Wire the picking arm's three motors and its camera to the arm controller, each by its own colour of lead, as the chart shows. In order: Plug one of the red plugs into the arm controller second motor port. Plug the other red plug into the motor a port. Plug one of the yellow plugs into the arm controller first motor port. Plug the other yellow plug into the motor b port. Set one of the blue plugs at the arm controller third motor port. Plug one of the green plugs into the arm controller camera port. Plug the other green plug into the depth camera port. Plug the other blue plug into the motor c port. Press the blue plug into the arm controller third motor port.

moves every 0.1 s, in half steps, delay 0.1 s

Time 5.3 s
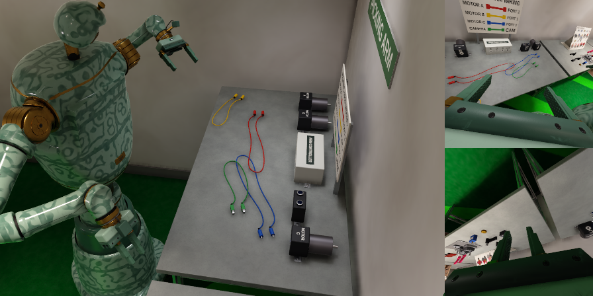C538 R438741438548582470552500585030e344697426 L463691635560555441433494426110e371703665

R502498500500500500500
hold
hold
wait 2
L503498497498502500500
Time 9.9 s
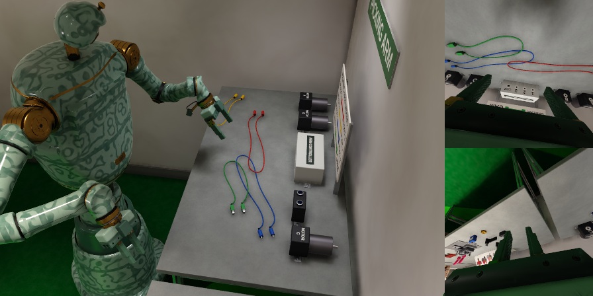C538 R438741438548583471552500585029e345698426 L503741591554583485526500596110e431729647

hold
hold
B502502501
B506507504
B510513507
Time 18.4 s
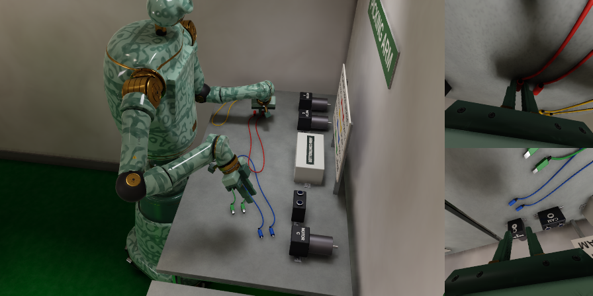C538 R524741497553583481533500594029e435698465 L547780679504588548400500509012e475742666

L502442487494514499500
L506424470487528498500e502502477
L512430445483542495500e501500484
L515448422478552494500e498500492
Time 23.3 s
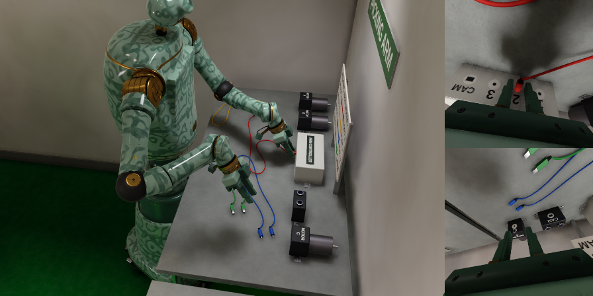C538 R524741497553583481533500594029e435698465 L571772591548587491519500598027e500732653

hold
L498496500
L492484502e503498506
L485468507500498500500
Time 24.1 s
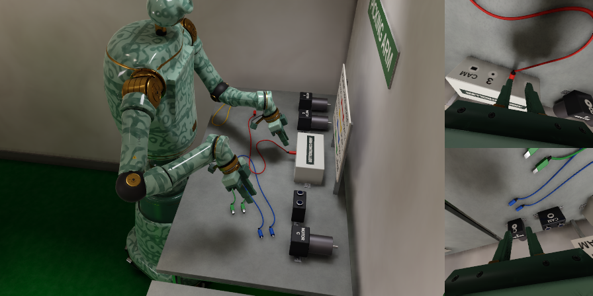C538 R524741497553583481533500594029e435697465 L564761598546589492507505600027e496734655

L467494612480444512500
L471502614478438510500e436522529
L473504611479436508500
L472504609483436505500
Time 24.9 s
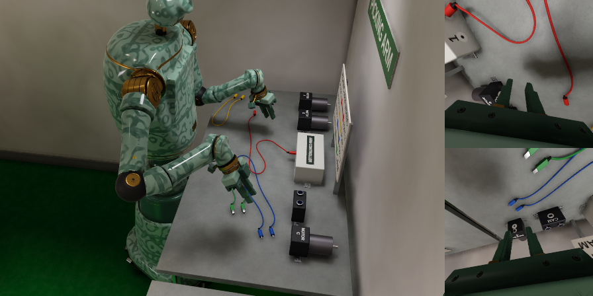C538 R524741497553583481533500594029e435697465 L551761643536593507428523566027e472743661

L467506606519436515500e499502453
L467510606523438516500e507500462
L467520606527442515500e508498486
L466530600527446513500e503498507
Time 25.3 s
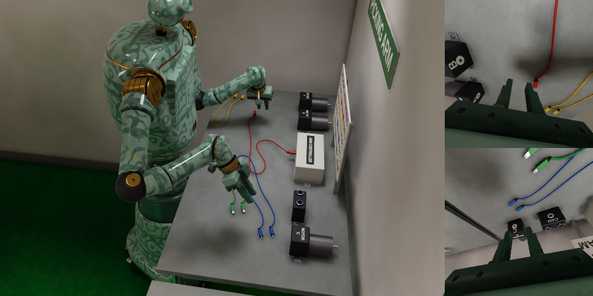C538 R524741497553583481533500594029e435698465 L545762665517593532405508530027e471743653

L472532577522460508500
L482526546513476504500
L492516520506490501500
hold
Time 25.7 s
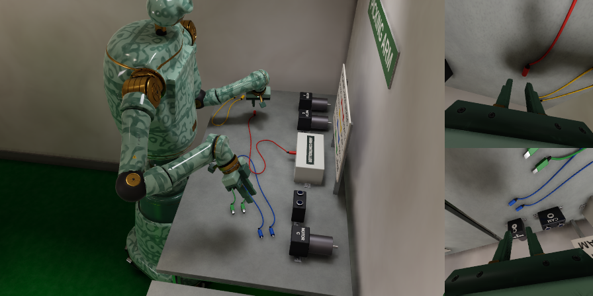C538 R524741497553583481533500594029e435697465 L540768678503589546400500506027e471743656

hold
hold
L496508501
L493518503500502500500
L487532505500504500500
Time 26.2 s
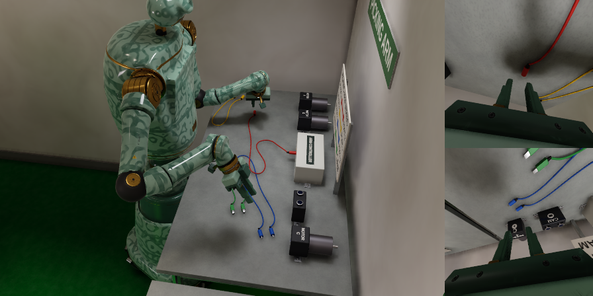C538 R524741497553583481533500594029e435697465 L540769679503588547400500506027e470743657

L485542505500504500500
L489542504e480500534
L494536501
L498528500
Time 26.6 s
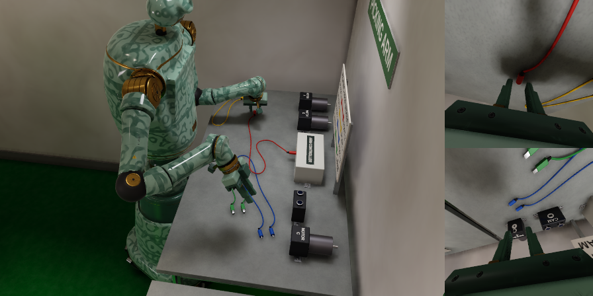C538 R524741497553583481533500594029e435697465 L537777680504588547400500508027e465743662

L500520500
hold
L498508500498502500500
hold
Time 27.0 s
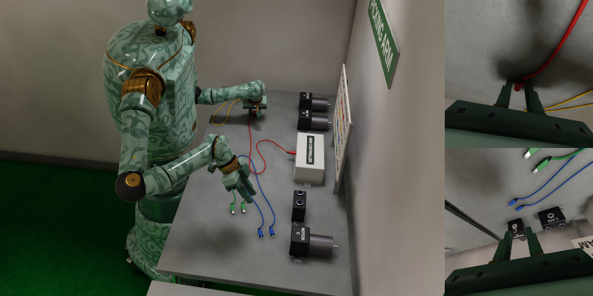C538 R523741497553583481533500594029e435697465 L537780680504588548400500508027e465743665

hold
L500504500
L500500498
L500498498500502500500
L500498498500502500473
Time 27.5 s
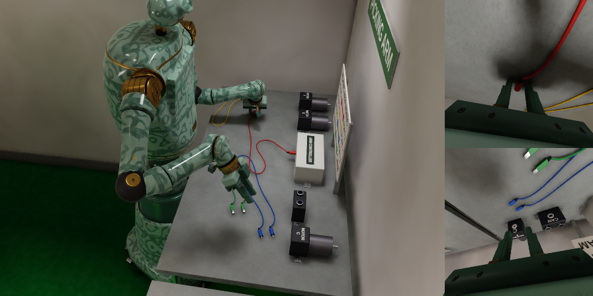C538 R524741497553583481533500594029e435698465 L537780680504588547400500508027e465743664

hold
hold
hold
L500496500
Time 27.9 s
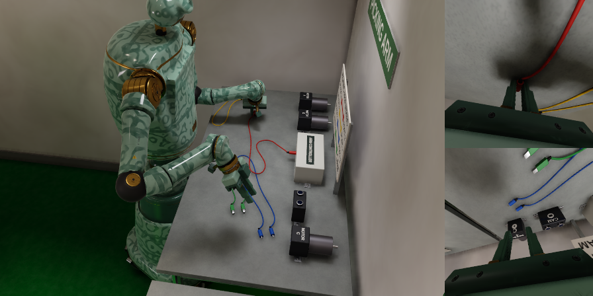C538 R524741497553583481533500594029e435697465 L537780679504588547400500509012e464743664

L500484500
L500466500498502498500
L508446500491518498500e504500501
L520434498485536499500e507498517
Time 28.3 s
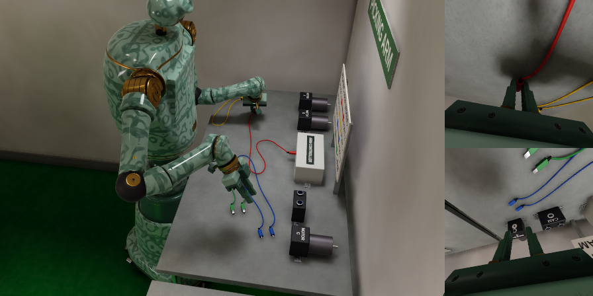C538 R524741497553583481533500594029e435697465 L537776679506589545401501511012e465743663

L533438500483552495500
L545452500482560493500
L553466500488566492500
L557474501495566493500
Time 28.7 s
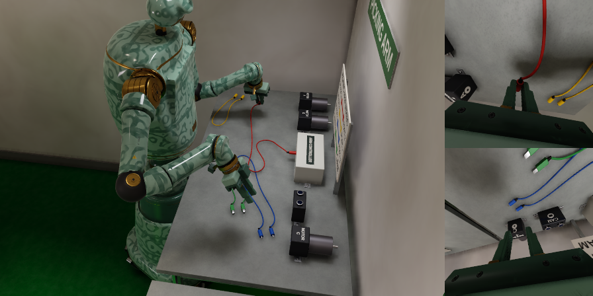C538 R524741497553583481533500594029e435697465 L545764679523593529412507547012e466742670

L558484503501566494500e520466594
L558492503506566497500
L558496503510568500500
L560500503512568500500
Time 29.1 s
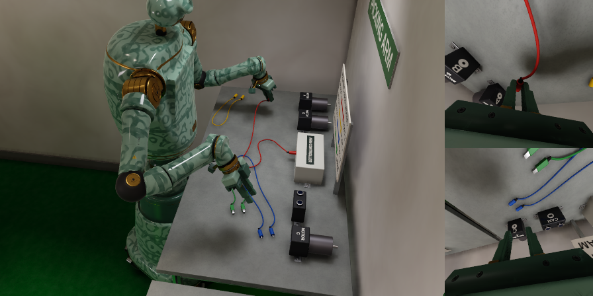C538 R524741497553583481533500594029e435698465 L559761680537592514449507586012e473734691

L562504502512566500500
L562508502510566498500
L563512500507564495500
L563516498502560491500
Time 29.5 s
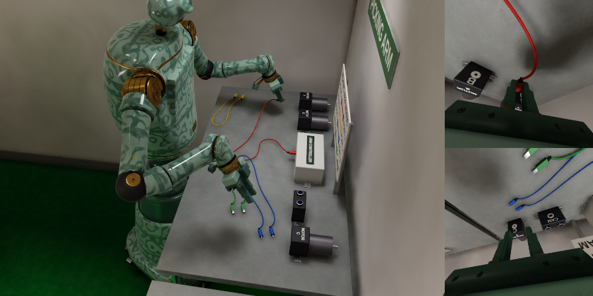C538 R524741497553583481533500594029e435697465 L570762680541591504489501599012e479728698

L553518498502546489500
L536514499500528492500
L518508501501514494500
hold
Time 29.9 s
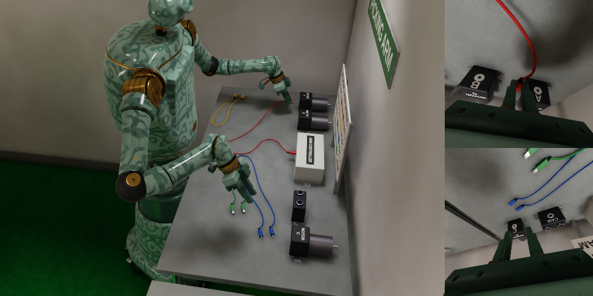C538 R524741497553583481533500594029e435698465 L580766679546588491518500598012e485725700

hold
hold
hold
L502504510
L504510522
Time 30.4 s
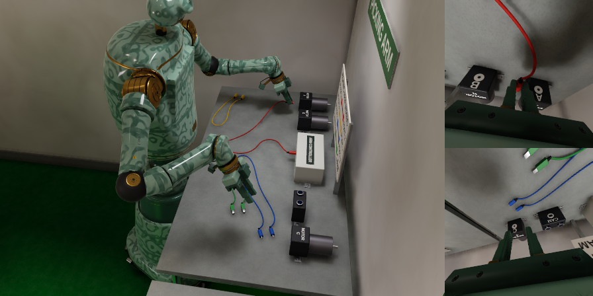C538 R524741497553583481533500594029e435698465 L580766679546588491519500598012e485725700

L510516541
L514522552
L515524556
L514522550
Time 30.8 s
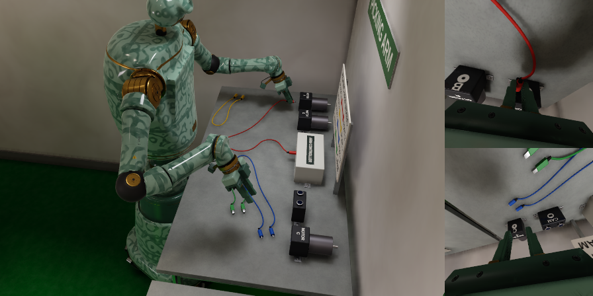C538 R524741497553583481533500594029e435698465 L582770688546588491519500598012e485723701

L518512531
L521504512
L520500500
L518498497
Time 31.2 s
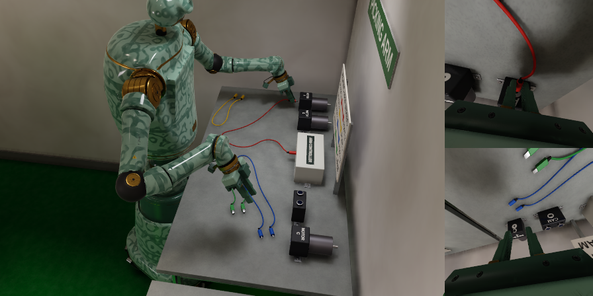C538 R524741497553583481533500594029e435698465 L587773693546588491519500598012e489722700

L516498497
L518498497
L520498496
L522498496500498498500
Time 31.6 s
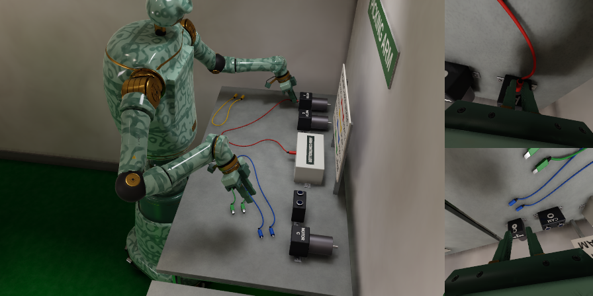C538 R523741497553582481533500594029e435698465 L589773693545589491519500598012e492722699

L520498498
hold
hold
L508498498
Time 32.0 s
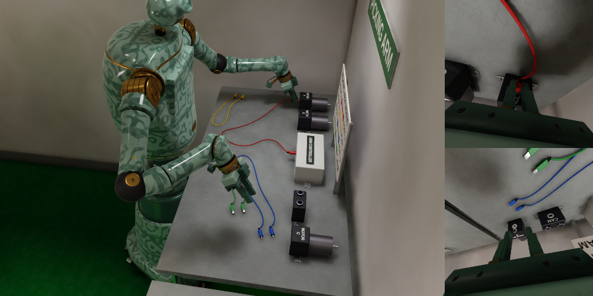C538 R523741497553582481533500594029e435698465 L590773693544589492519500598012e494721698

L504500499
L500500500
L496500501
L496500501
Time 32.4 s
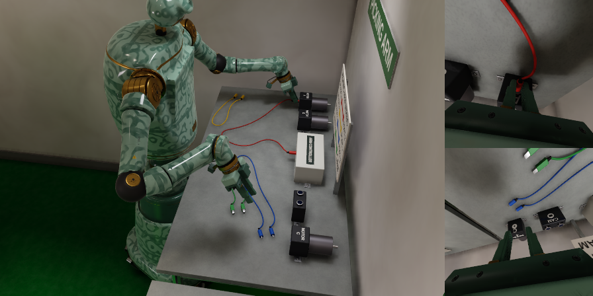C538 R524741497553583481533500594029e435698465 L590773693546589492518500598012e493721699

hold
hold
L496500501500500500515
hold
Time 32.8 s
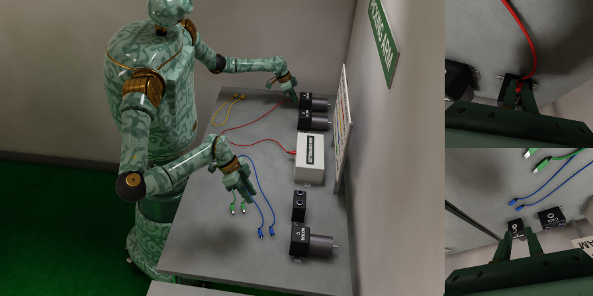C538 R524741497553583481533500594029e435698465 L589773693546588491518500598026e492722699

L498498500
hold
L496492499
L490478500
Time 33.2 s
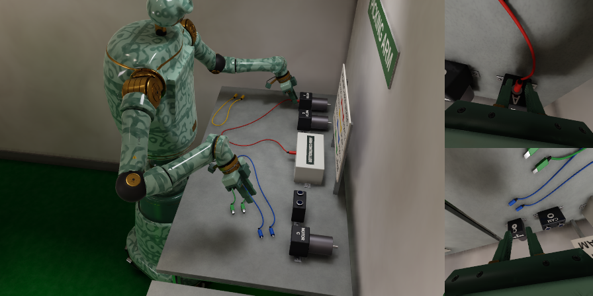C538 R524741497553583481533500594029e435698465 L589773693546588491518500598027e492722699

L471460508500494502500
L448442516501480506500e461494532
L423444525502464508500e444496535
L407462534502448508500e433500531
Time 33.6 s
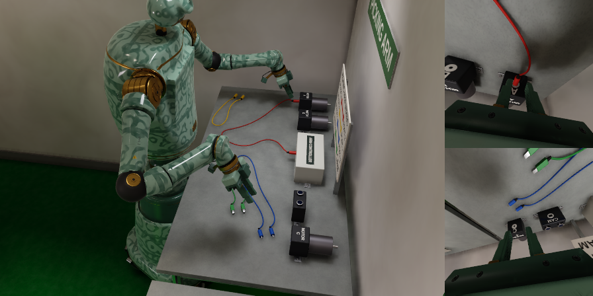C538 R524741497553583481533500594029e435698465 L581763695545589496509500600027e487721704

L401484537499440506500e427506522
L402496539499436504500e429512510
L406504539498434502500
L407506536496432501500
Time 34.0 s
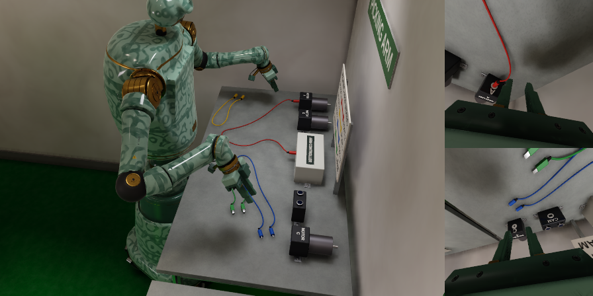C538 R524741497553583481533500594029e435698465 L561760703540591515466499594027e472722709

L405508537498434498500
L404510539500434500500
L404518539504436499500
L403530537507438497500
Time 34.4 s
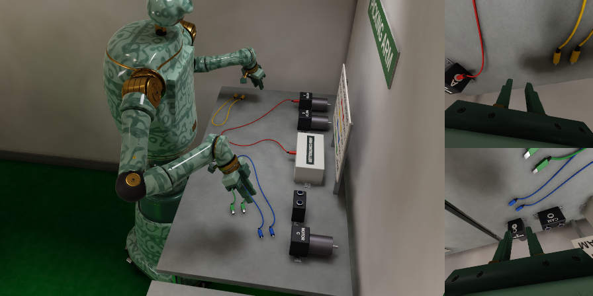C538 R523741497553583481533500594029e435697465 L542761711530590531427501569027e457726705

L417534532509450496500
L443532523508466498500
L470524512504482499500
hold
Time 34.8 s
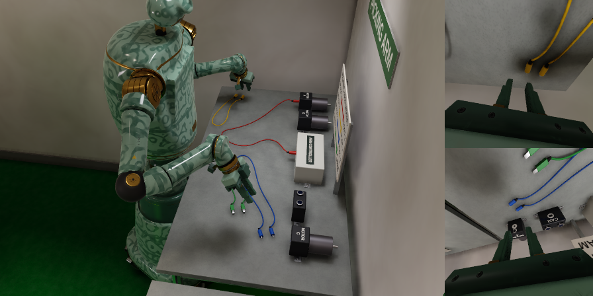C538 R523741497553583481533500594029e435698465 L527768716521588543410500543027e445730698

L496502501
hold
hold
L496508501500498500500
L492520502
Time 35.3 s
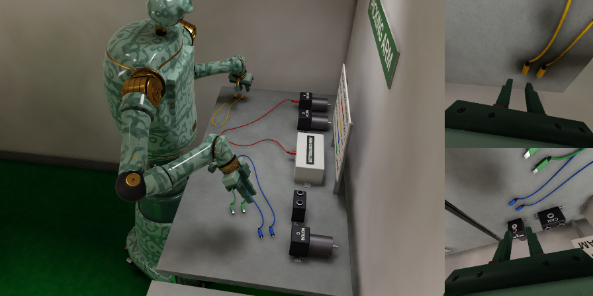C538 R524741497553583481533500594029e435698465 L526768717520588544409500542027e444730697

L488534502500496500500
L487542505500496500500
L488542502500496500500e488496502
L492536502
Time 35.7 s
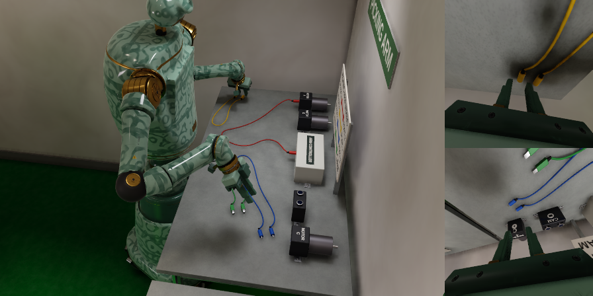C538 R524741497553583481533500594029e435698465 L524776717519588544408500540027e442730697

L496528501
L500520500
L500510500
L500508500
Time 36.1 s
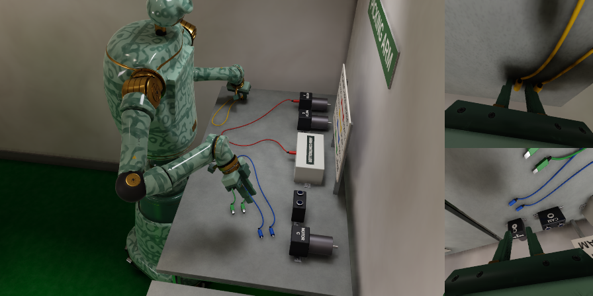C538 R523741497553583481533500594029e435697465 L523780717519587545408499539027e441730697

hold
hold
L500504498
L500500498
L500498498498502498500
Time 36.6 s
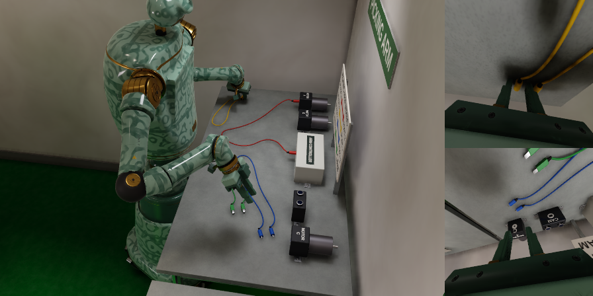C538 R523741497553583481533500594029e435698465 L523780717518587545408499539027e441730697

L500498498498502498473
hold
hold
L500500500
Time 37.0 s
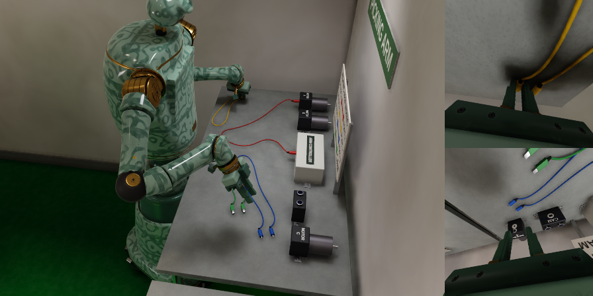C538 R524741497553583481533500594029e435698465 L523780717519588544408500540012e441730697

L502498500
L506484499
L515466495
L531442482498508500500e529504503
L542424465494518501500e540504507
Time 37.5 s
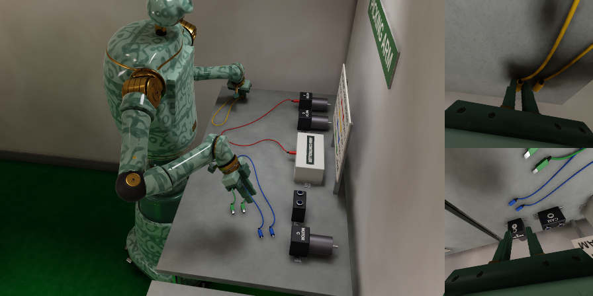C538 R524741497553583481533500594029e435697465 L526776716520588544409500540012e444731697

L549428440492530500500
L550448413489536496500
L547472393489542494500
L542488382488546492500
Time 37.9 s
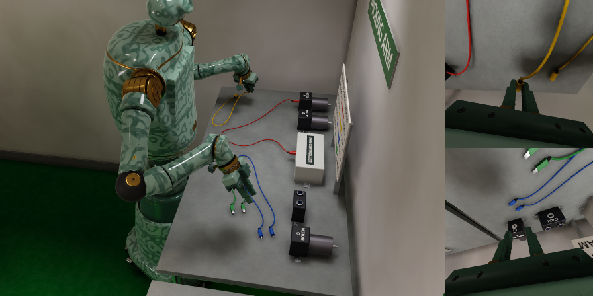C538 R524741497553583481533500594029e435698465 L536763702529590533419505559012e452732696

L540494378488548492500
L538496379490548492500e530502498
L536496381495550495500
L536496379499550496500
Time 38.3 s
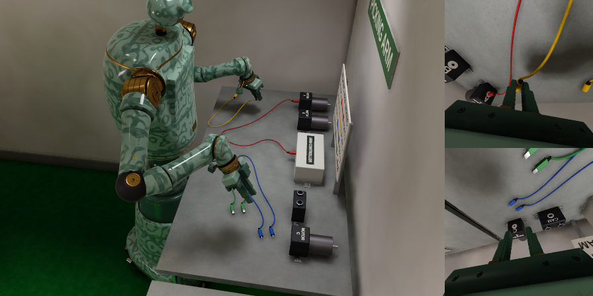C538 R524741497553583481533500594029e435698465 L543762680541590517440512579012e456733695

L534496381502548500500
L534496381506548501500
L534496381509548502500
L534496381508544500500
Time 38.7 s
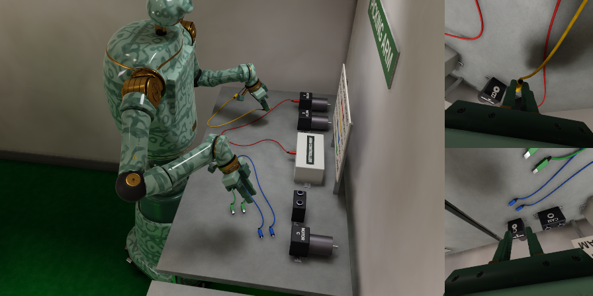C538 R524741497553583481533500594029e435698465 L551761655545589504471511595012e468735690

L537498383508542498500
L539504387509538496500
L547514395507534495500
L550522409507530495500
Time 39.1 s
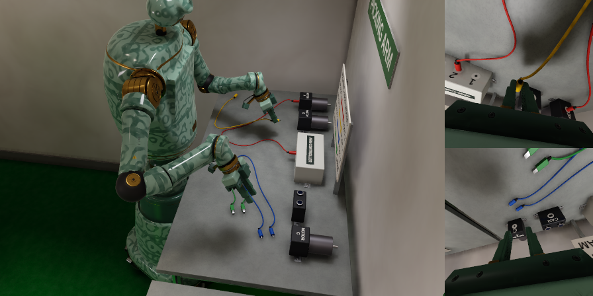C538 R524741497553583481533500594029e435698465 L558761631545589496501504600012e482737678

L544524434503522495500
L531520461501514496500
L515512485499506496500
hold
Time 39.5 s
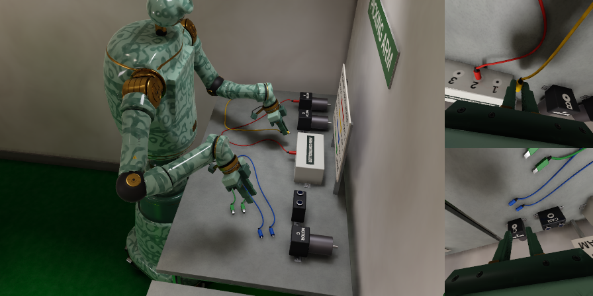C538 R524741497553583481533500594029e435698465 L567766617547588492517500598012e492735670

L498500500
hold
L500500498
L500506488
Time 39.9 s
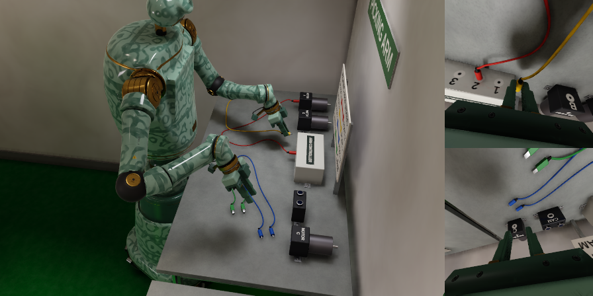C538 R524741497553583481533500594029e435697465 L568766616548588491518500598012e492735670

L499512474
L496522456
L498528445e510502466
L505522452
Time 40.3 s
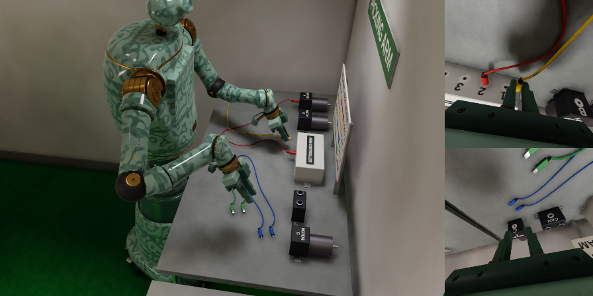C538 R524741497553583481533500594029e435697465 L567770609547588491518500598012e492736667

L515512471
L517504484
L517500493
L518498497
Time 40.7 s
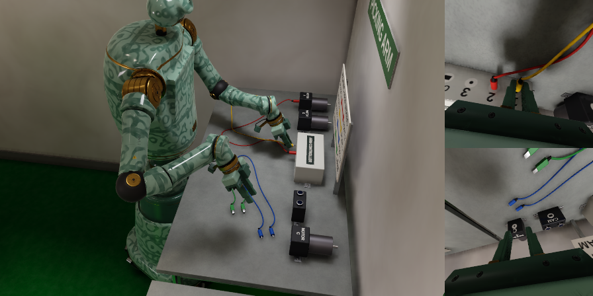C538 R524741497553583481533500594029e435698465 L570773604547588491518500598012e495735661

L518498499
L522500498
L522500498
L520500498
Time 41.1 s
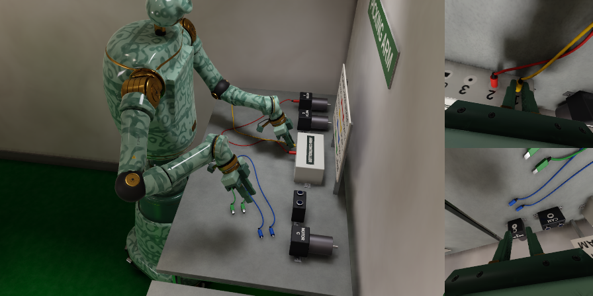C538 R523741497553582481533500594029e435698465 L573772603547588491518500598012e497734660

hold
hold
L508500498
L504500499
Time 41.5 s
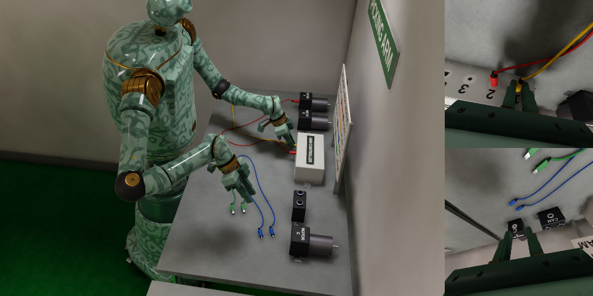C538 R523741497553582481533500594029e435698465 L573772603546588492518500598012e498733659

L500500500
L496500501
hold
hold
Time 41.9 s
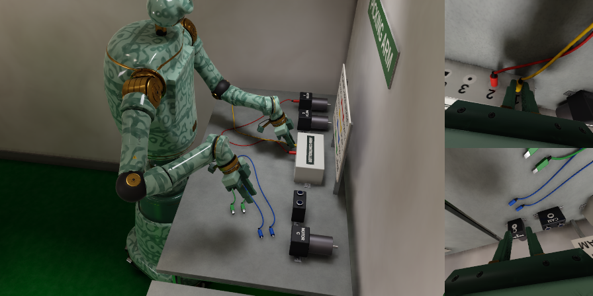C538 R524741497553583481533500594029e435698465 L573772603548587491518500598012e497734660

L496498501
hold
L496498501500500502514
hold
L496498501500500500500
hold
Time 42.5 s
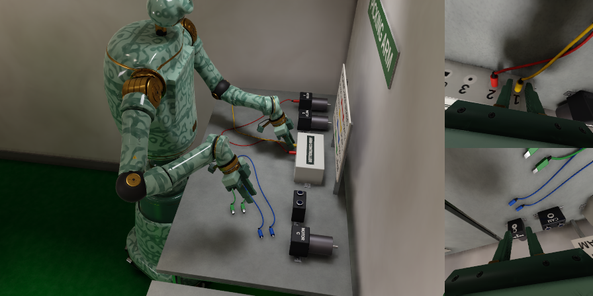C538 R524741497553583481533500594029e435698465 L573772603547588491518500598026e497734660

L498498500
L493484503
L483468507
L466448525498494502500
